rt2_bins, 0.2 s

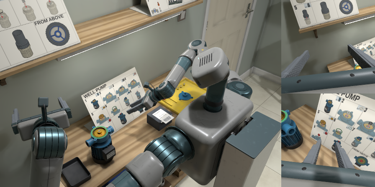R 556 -31 992, 65 39 -65, 50 -87 -2, 45. L 411 480 1397, 92 -26 -28, -28 -96 -3, 128. Base. Camera -288 668 1939, 58 -54 -61, -68 -73 -1

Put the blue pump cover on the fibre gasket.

0 135 91 117 127 131 116 164 128 128 128 128 128 128 0 128 128 128
